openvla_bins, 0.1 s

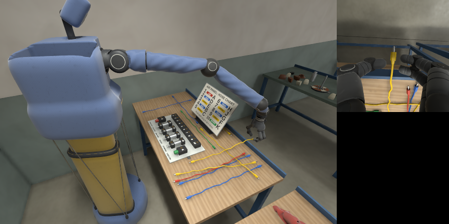R 679 205 1342, 3 83 56, 38 51 -77, 31, tips 0 -27 159, 15 26 161, -15 26 160. Base. Camera 1847, -2 -82 -57

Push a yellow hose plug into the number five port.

127 125 122 128 128 128 51 128 128 128 128 128 128 128 128 128 128 128 128
